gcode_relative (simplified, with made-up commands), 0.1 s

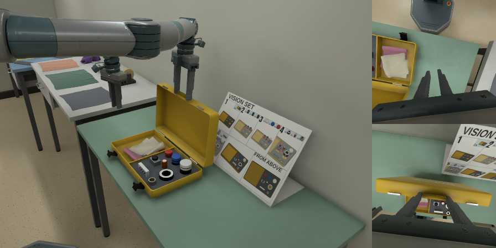R 753 -182 289, -7 0 -100, -4 -100 0, 80. L 588 127 167, 0 0 -100, -31 95 0, 24. Base. Camera 107 -1097 743, 52 72 -47, 81 -58 1

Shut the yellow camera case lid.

T1 G91 G1 X-9.9 Y0.6 Z0.2 A0.0 B-0.7 C-0.1 S75.9
T2 G91 G1 X-0.1 Y-0.3 Z0.1
